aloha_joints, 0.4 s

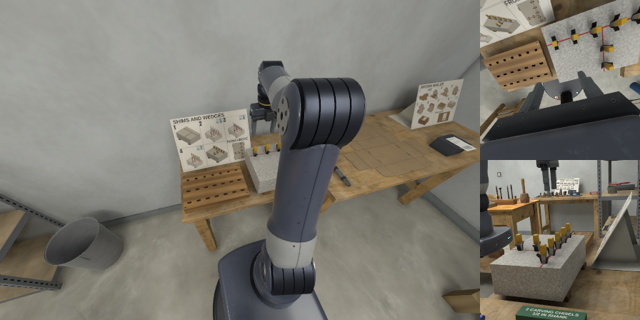R joints 14 25 69 0 85 -14, 510 -108 289, 0 0 -100, 0 -100 0, 70. Torso joints 494. Base. Camera 17 131 699, 65 -18 -74, -27 -96 0
[0.238, 0.444, 1.212, 0.003, 1.483, -0.237, 0.64, 0.494, 0.000, 0.000, 0.000]

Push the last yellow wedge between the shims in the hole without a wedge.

done
